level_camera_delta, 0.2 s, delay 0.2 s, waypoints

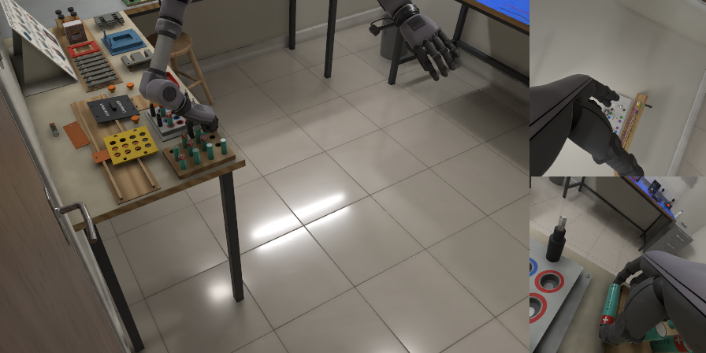R -215 961 1224, 1 100 1, 92 -1 38, 40, tips 15 8 124, 24 83 125, 5 44 71, -11 40 63, -27 37 56. L 403 640 1053, 53 78 -34, 3 39 92, 96, tips 15 12 123, 26 -105 124, 5 -106 125, -16 -106 122, -40 -102 103. Base. Camera 1778, -1 69 73, 100 2 0

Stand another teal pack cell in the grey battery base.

R500498500500500500485t501513499i499488499m500500495r500501496l500500497 L500500500501500500500 B500500500
